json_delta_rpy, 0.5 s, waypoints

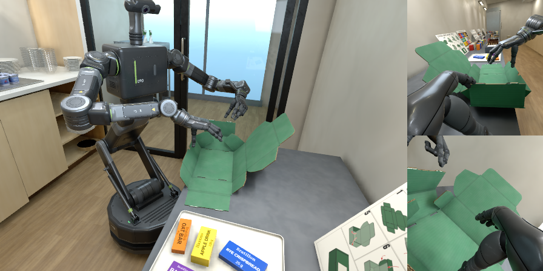R 516 -30 118, 22 25 -94, 64 69 33, 96, tips 15 -12 123, 21 104 125, 4 105 125, -13 106 122, -28 101 104. L 447 241 140, -10 -62 -78, -79 52 -32, 96, tips 15 11 123, 24 -104 125, 6 -104 126, -10 -40 66, -22 -39 60. Base. Camera 1058 -705 557, -57 69 -43, 75 66 5

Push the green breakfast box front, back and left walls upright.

{"right": {"position": {"x": -42.4, "y": -7.3, "z": 31.3}, "rotation": {"roll": 13.1, "pitch": -10.7, "yaw": 5.0}, "thumb": {"thumb_x": 0.2, "thumb_y": 1.2, "thumb_z": 1.1}, "index": {"index_x": 0.0, "index_y": -0.8, "index_z": 0.6}, "middle": {"middle_x": 0.0, "middle_y": -1.0, "middle_z": 0.0}, "ring": {"ring_x": 0.0, "ring_y": -0.7, "ring_z": -0.1}, "little": {"little_x": 0.0, "little_y": 1.3, "little_z": -0.7}}, "left": {"position": {"x": 4.3, "y": 21.9, "z": -29.6}, "rotation": {"roll": -16.1, "pitch": 15.3, "yaw": 0.4}, "thumb": {"thumb_x": -0.1, "thumb_y": 0.1, "thumb_z": 0.3}, "index": {"index_x": -0.1, "index_y": 0.0, "index_z": 0.0}, "middle": {"middle_x": 0.0, "middle_y": -0.2, "middle_z": 0.0}, "ring": {"ring_x": 0.0, "ring_y": -0.1, "ring_z": 0.1}, "little": {"little_x": 0.2, "little_y": 0.0, "little_z": 0.0}}, "base": {"forward": 0.0, "left": -0.1, "turn_left": 0.0}}
